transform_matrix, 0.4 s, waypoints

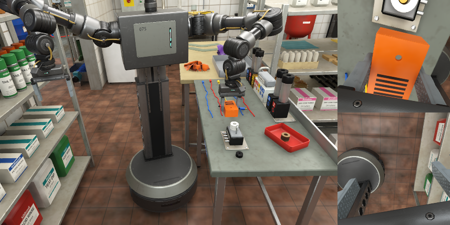R 374 -481 260, 0 0 -100, 0 -100 0, 110. L 463 270 111, 0 0 -100, -27 -96 0, 58. Base. Camera 1327 -232 660, -84 20 -50, 25 97 -4
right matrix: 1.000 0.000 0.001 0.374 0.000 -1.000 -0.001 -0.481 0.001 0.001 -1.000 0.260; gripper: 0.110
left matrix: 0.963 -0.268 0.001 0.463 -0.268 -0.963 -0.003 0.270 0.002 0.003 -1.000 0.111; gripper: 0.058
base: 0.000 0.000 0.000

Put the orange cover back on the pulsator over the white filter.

right matrix: 1.000 0.000 0.000 0.375 0.000 -1.000 0.000 -0.482 0.000 0.000 -1.000 0.259
left matrix: 0.963 -0.268 -0.001 0.554 -0.268 -0.963 0.000 0.251 -0.001 0.001 -1.000 0.134; gripper: 0.053
